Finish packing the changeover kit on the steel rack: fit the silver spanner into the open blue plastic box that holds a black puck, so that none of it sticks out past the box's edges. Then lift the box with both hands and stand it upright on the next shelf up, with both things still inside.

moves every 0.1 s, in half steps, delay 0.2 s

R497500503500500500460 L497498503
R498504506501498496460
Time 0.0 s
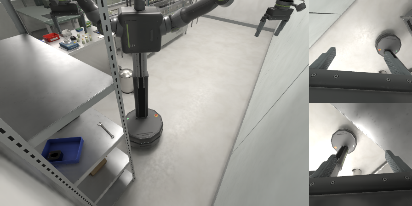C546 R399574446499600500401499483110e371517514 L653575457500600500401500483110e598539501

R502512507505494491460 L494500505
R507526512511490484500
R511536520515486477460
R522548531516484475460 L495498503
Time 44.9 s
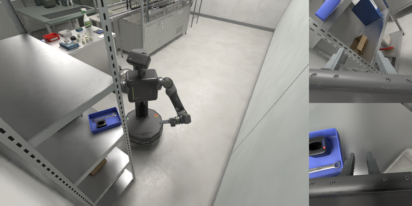C546 R384692406513577437404492471026e351665507 L512740432401515497510577563071e570781484

R524508517502490494500 L420450466472514511500
R521508514502490494500 L420450466474514511500
R518508511501490496500 L420450468474514511500
R514506510501494498500 L419452470474514509500
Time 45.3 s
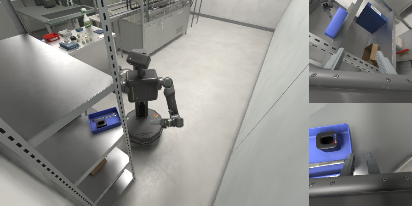C546 R389694409521577440407497464026e348669507 L494729424400507506509589544071e550776470

R512504510499496498500 L419454472474514509500
R510504507499496498500 L419454472474512509500
R507504506501496498500 L417454472474512509500
L418456474475512507500
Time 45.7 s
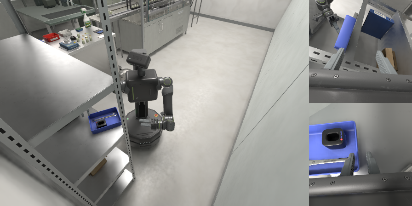C546 R392696410525577441408499460026e346672506 L475718417401502517506597524071e534765460

R503498505 L424458476475510507500
L440466478479506506500
L457476483484502504500
L479486492491500502500
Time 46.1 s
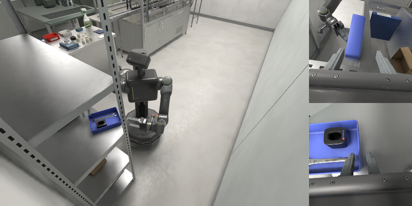C546 R393696410526577442409500459026e346672506 L457709411403500526502600505071e523751453

L496494499498500501500
L504498501
hold
hold
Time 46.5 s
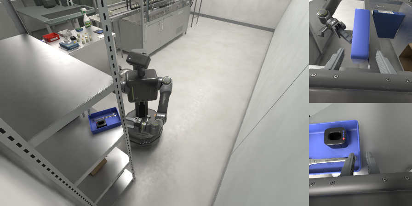C546 R393696410526577442409500459026e346672506 L452707409404500527500600500071e521748452

hold
L503498503
R503498503
L504498501
hold
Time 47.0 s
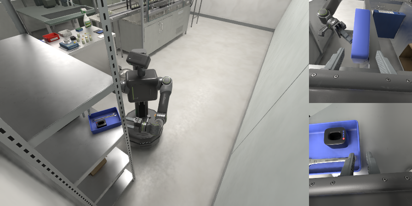C546 R393696410526577442409500459026e346671506 L452707409404500527500600500071e522748452

R501500504
hold
R502504501 L496498505
R506512493 L487498509
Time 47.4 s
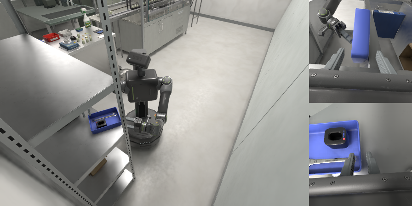C546 R393696410526577442409500459026e346671506 L453707408404500527500600500071e522748452

R511526484 L474498511
R516538475 L460498515
R514538473 L456498514
R512530481 L466498511
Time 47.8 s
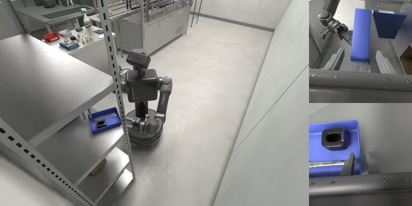C546 R395702406527577442409500459026e351665505 L447707410404500527500600500071e517749453

R507518490 L481498509
R505506497
hold
hold
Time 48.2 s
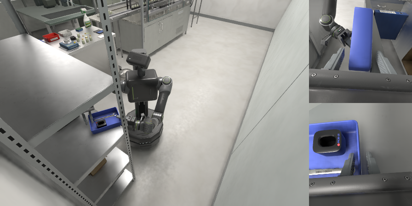C546 R397707402527577442409500458026e355660503 L441707412404500527500600500071e514749454

R501498504500500500474 L501498502500500500460
L501500502500500500460
L501498502500500500460
hold
L501498502500500500460
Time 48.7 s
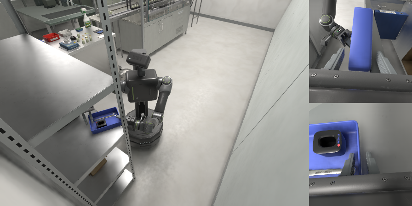C546 R397707402527577442409500458010e355660503 L441707412404500527500600500061e514749454

L501498502500500500460
L501498502500500500490
L501498502500500500490
L501498504500500500490
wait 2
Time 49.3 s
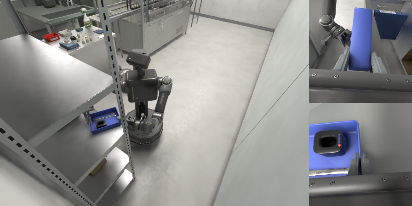C546 R397707402526577442409500459004e355660503 L441707412404500527500600500045e514749454

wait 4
R501498504
hold
hold
R501486504 L501486504
R501472504 L501472504
R503458505 L501458504
R503450505 L503452503
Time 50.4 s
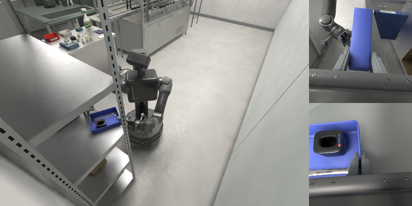C546 R396705402527577442409500458004e356659503 L441705412404500527500600501045e514747453

R501458504 L501460502
R501472504 L501474502
R501486502 L501486502
hold
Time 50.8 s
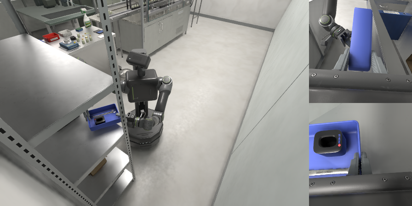C546 R397697402526577442409500459004e360654505 L441697412404500527500600500045e515741451

R501496504
L501498504
R502496507 L502498507
R510498517 L510500515
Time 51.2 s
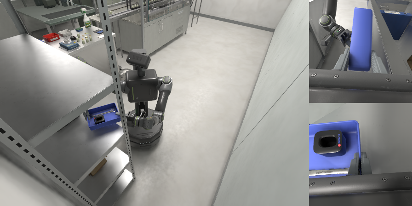C546 R397696402526577442409500459004e361654505 L441696412404500527500600500045e515741451

R518498530 L519500528
R530496546 L531498544
R538496557 L538498557
R540498564 L540498562
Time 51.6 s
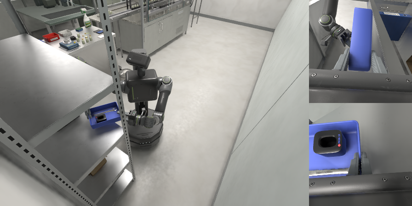C546 R400696408526577441409499459004e358656508 L445696417404500527500600500045e516746452

R540498564 L538498563
R538498563501498498500 L538498563
R537498565 L538500563
R535498564 L536500563
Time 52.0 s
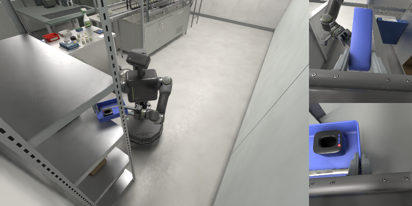C546 R409696421526577441409500459004e353661514 L453696431404500526500600500045e518755456

R535498564 L535498564
R534496562 L534498562
R531496557 L529498556
R523498544 L523500544
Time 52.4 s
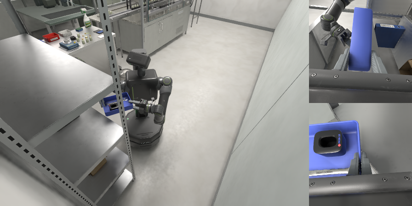C546 R416696435526576441409500459004e352663520 L461696444404500526500600500045e520762459

R516498530 L516500530
R508498515 L508500515
hold
hold
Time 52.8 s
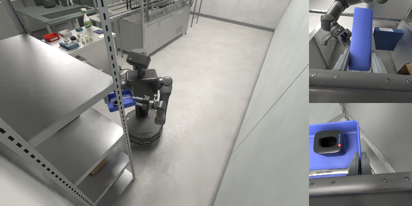C546 R420696441526577441409500459004e353662524 L464696451404500527500600500045e521764461

hold
hold
R503494503
R505494504
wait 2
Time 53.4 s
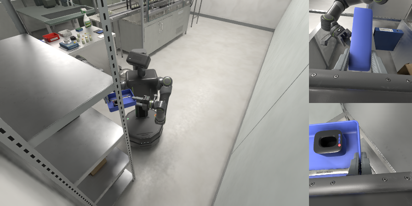C546 R420696441526577441409500459004e354661525 L464696451404500527500600500045e521764461

hold
L499498504
R503492503 L499494504
R504486501e501488496 L501490504e498490499
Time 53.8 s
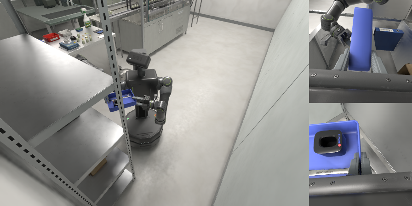C546 R420696441526577441409500459004e354661525 L464696451404500527500600500045e521764461

R503480503e499482496 L501484502e498482501
R503474503e495478494 L501478504e498476501
R503470503e496474493 L499472504e498470499
R503464503e495468494 L499464504e498464499
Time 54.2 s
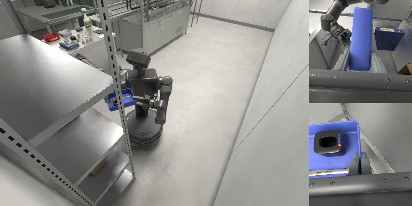C546 R420693441526577442409499459004e355657526 L464693451404499527500600500045e521761461

R503456503e499462498 L501458504e499458498
R503452503e504456501 L501454504e501454496
R503450503e508454502 L501452504e502452494
R503452503e504456501 L501454502e501454496
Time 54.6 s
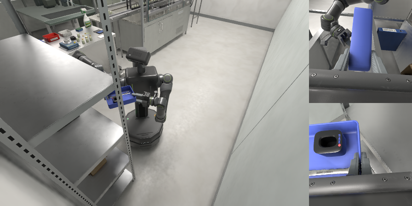C546 R420684441526577442409500459004e355649526 L464685451404500526500600500045e521752460

R503454503e501458498 L499458502e499456498
R503458503e499460496 L499460504e498458499
R503458503e497462495 L499460504e498460499
R503460503e496464493 L499462504e498462501
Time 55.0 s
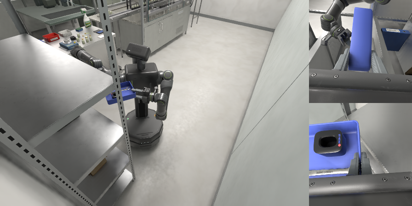C546 R420675441526577441409499459004e356639527 L464675451404500527500600500045e522743460

R503460503e497462495 L501462504e498460501
R503458503e499460496 L501460504e498458499
R503458503e497462495 L501460504e498458499
R503460503e497462495 L499462504e498460501
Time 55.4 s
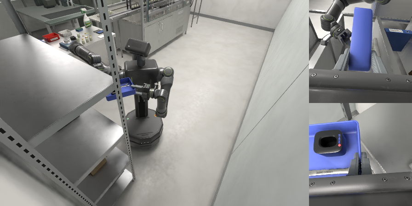C546 R420666441526577442409500459004e356630527 L464666451404500526500600500045e522734460

R503460503e497462495 L499462504e498462501
R503456503e501460498 L499458504e498458499
R503456503e501460498 L501458504e499458498
R503458503e499462496 L501460504e498460499
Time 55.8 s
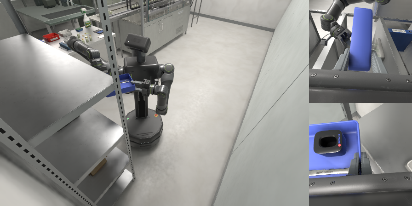C546 R420657441526577442409500459004e356622527 L464658451404500526500600500045e522725460

R503462503e496464493 L501466504e495464503
R503458503e497462495 L499462504e498460501
R503456503e499460496 L499458504e499458498
R503458503e499462496 L501458504e499458498
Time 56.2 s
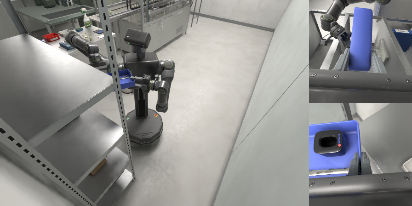C546 R420649441526577442409499459004e356613527 L464649451404499526500600500045e522717460

R503462503e496466493 L501464504e498462501
R503462503e496464493 L501464504e498462501
R503460505e497462495 L501462504e498462501
R503456505e501460498 L501458504e499458498
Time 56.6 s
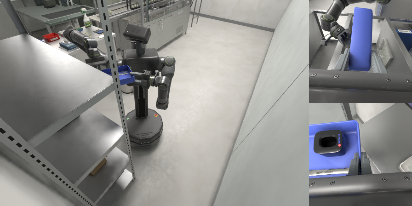C546 R420640441526577442409500459004e356605527 L464641451403500526500600500045e522708460

R503460503e499462496 L501462504e498460499
R503462503e498464493 L501464504e498462501
R503458503e499462496 L501460504e498460499
R503458503e499460496 L499460504e498458499
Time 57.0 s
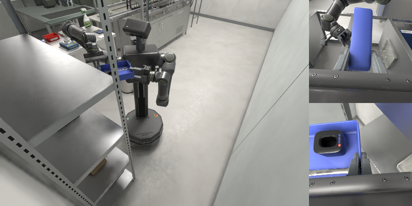C546 R420632441526577442409500459004e356596527 L464632451404500526500600500045e522700460

R503460505e498462493 L501462504e498462501
R503458505e497462495 L501462504e498460499
R503458503e499460496 L501460504e498458499
R503458503e499460496 L501460504e498458499
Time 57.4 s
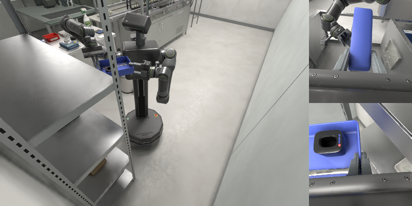C546 R420623441526577442409500459004e356588527 L464624451404500526500600500045e522691460

R503458503e497462495 L501460504e498458499
R503460503e497462495 L501462504e498460501
R503458505e497462495 L501460504e498460499
R503458505e497462495 L501460504e498460499
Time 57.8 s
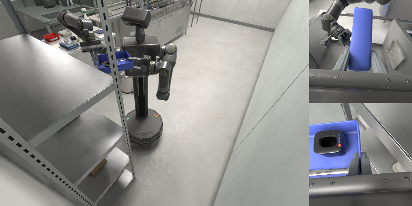C546 R420614441526577442409500459004e356579527 L464615450404500526500600500045e522683460

R503458503e499462496 L501460504e498458499
R503460503e499462496 L501462504e498460499
R503460503e499462496 L501462504e498460499
R503460505e497462495 L501462504e498460499
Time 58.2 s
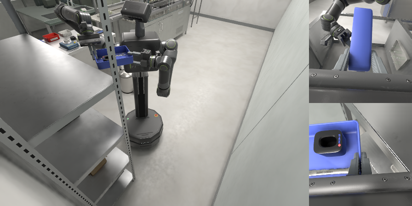C546 R420606441526577442409500459004e356570527 L464606450404500526500600500045e522674460

R503462505e494464492 L501464504e495462503
R503470505e487470486 L501472504e494468507
R503476503e489478486 L501478504e494476507
R503482503e495486490 L501484504e498482501
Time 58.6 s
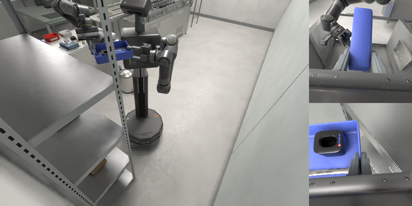C546 R420598441526577441409500459004e355563526 L464598450404500526500600500045e521666461

Re497494495 L501490504
hold
R505494506
R503494505
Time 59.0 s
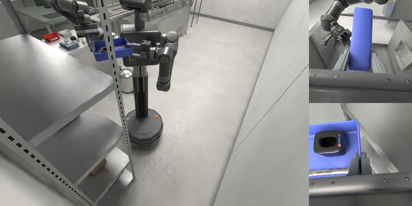C546 R420596441526577442409500459004e354561525 L464596450404500526500600500045e521664461

hold
hold
R498496493 L494498492
R490498476 L488500478
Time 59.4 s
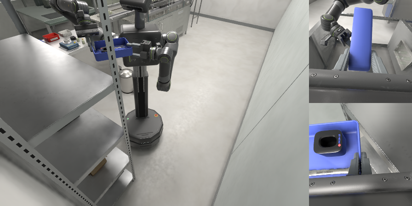C546 R420596441526577441409500459004e354561525 L464596450404500526500600500045e521664461

R481500457 L479502458
R473500442 L469502443
R467500436 L464502437
R465500436 L460502436
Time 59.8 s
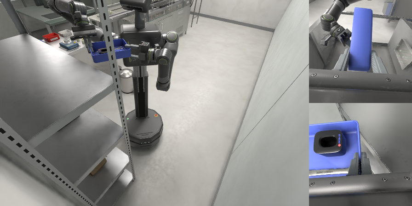C546 R416596434526577442409500459004e353562519 L461596443404500527500600500045e519661459

R463500435 L460502436
R462498437 L460500436
R462496439 L460498438
R462498439 L460500438
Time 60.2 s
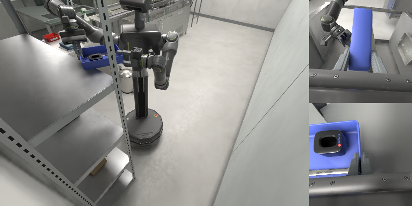C546 R407597418527577442409500458004e354560512 L452597428404500527500600501045e517654456

R466502446 L464504446
R471506458 L469508458
R484510477 L482512476
R495514494 L493516494500500500526
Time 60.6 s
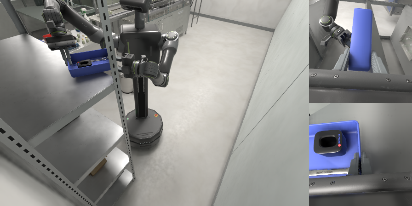C546 R399598405527577442409500458004e359556506 L443598414404500527500600500045e515645452

L499510504
R504500507
hold
hold
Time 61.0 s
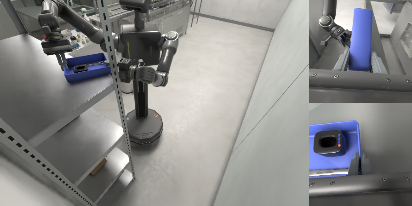C546 R397601402526577442409500458004e358556504 L441601412404500527500600500047e514645452

R500498506501500498500
R500496506
hold
hold
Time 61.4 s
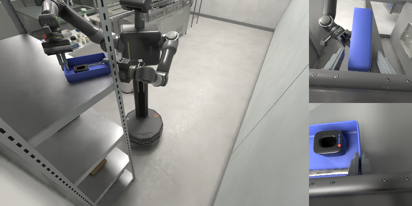C546 R397601402527577442409500458004e358557504 L441601412404500527500600500071e514645452

hold
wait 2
R502498509 L505498504
hold
hold
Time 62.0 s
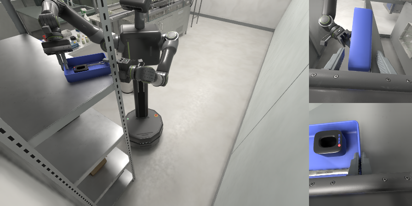C546 R397601402527577442409500458004e358557504 L441601412404500527500600500071e514645452

hold
R500500506 L521498500
R498502506501502498500 L545498496
R482502503501504498500 L570498495
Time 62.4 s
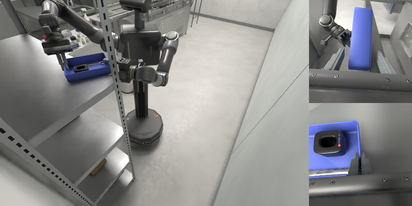C546 R397601402527577442409500458004e357557504 L443601411404500527500600500071e515645452

R463502500500508500500 L587498500
R439502486500512500500 L588500513
R427502472501514498500 L578500525
R426502462501514498500 L558498523
